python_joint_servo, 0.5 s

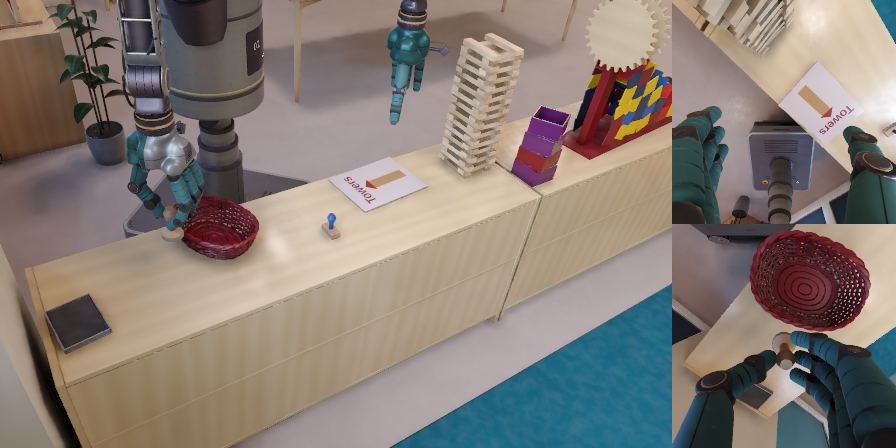R joints 65 35 -10 119 -1 6 -73, 182 -691 182, 0 -2 -100, 100 1 0, 27, tips 0 -27 231, 37 22 234, 0 29 235, -37 22 234. L joints -30 62 -20 98 -2 28 111, 652 -23 244, 0 0 -100, 0 -100 0, 202, tips 0 120 232, 37 -117 234, 0 -117 234, -37 -117 234. Torso joints 203. Camera 800 -1675 1079, -15 75 -64, 97 24 5
right.servo_j([1.140, 0.605, -0.183, 2.085, -0.010, 0.104, -1.270])
right.gripper.move(0.027)
right.move_thumb(0.000, -0.027, 0.231)
right.move_index(0.037, 0.022, 0.234)
right.move_middle(0.000, 0.029, 0.235)
right.move_ring(-0.037, 0.022, 0.234)
left.servo_j([-0.522, 1.080, -0.352, 1.717, -0.043, 0.488, 1.942])
left.gripper.move(0.202)
left.move_thumb(0.000, 0.120, 0.232)
left.move_index(0.037, -0.117, 0.234)
left.move_middle(0.000, -0.117, 0.234)
left.move_ring(-0.037, -0.117, 0.234)
torso.move(0.203)

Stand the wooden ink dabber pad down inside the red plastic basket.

right.servo_j([0.895, 0.615, -0.278, 2.251, 0.039, -0.026, -1.147])
right.gripper.move(0.012)
right.move_thumb(0.000, -0.023, 0.230)
right.move_middle(0.000, 0.021, 0.233)
left.servo_j([-0.523, 1.080, -0.353, 1.718, -0.043, 0.488, 1.943])
